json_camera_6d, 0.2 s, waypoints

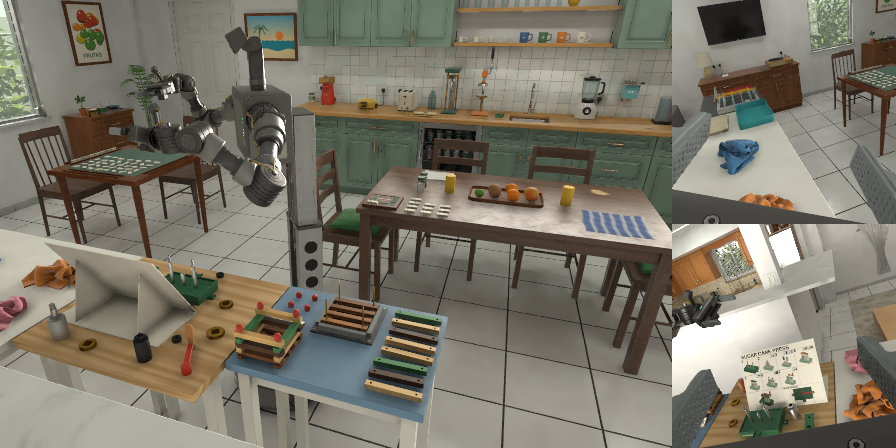R -795 -558 1936, -12 46 -88, -98 8 18, 110. L -638 -277 1413, -80 -17 57, 57 5 82, 110. Base. Camera 880, -1 -92 -40
{"right": {"position": [-0.795, -0.558, 1.936], "rotation": [-0.147, -0.884, -0.444, -0.982, 0.075, 0.175], "gripper": 0.110}, "left": {"position": [-0.638, -0.277, 1.413], "rotation": [0.163, -0.985, -0.059, 0.573, 0.045, 0.819], "gripper": 0.110}, "base": [0.000, 0.000, 0.000]}

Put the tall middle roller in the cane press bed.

{"right": {"position": [-0.793, -0.558, 1.934], "rotation": [-0.145, -0.884, -0.445, -0.982, 0.073, 0.175], "gripper": 0.110}, "left": {"position": [-0.636, -0.277, 1.411], "rotation": [0.164, -0.985, -0.060, 0.572, 0.045, 0.819], "gripper": 0.110}, "base": [0.033, 0.002, 0.129]}
